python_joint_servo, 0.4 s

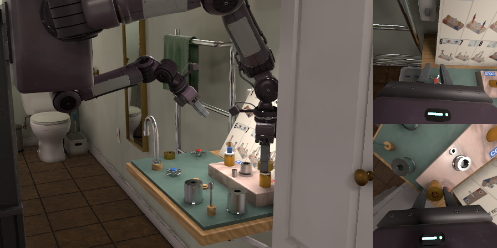R joints 103 19 -141 76 -46 22 -172, 567 -191 116, 0 0 -100, 61 79 0, 41. L joints 9 24 -3 102 -42 -59 -128, 602 259 169, 66 -3 -75, -5 -100 0, 25. Torso joints 881. Base. Camera -127 -1214 522, 40 89 -23, 91 -41 -1
right.servo_j([1.798, 0.332, -2.462, 1.329, -0.804, 0.380, -3.000])
right.gripper.move(0.041)
left.servo_j([0.157, 0.427, -0.050, 1.787, -0.736, -1.025, -2.238])
left.gripper.move(0.025)
torso.move(0.881)
base.move(0.000, 0.000, 0.000)

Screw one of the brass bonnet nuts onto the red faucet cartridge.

right.servo_j([1.782, 0.328, -2.464, 1.316, -0.796, 0.377, -3.002])
right.gripper.move(0.031)
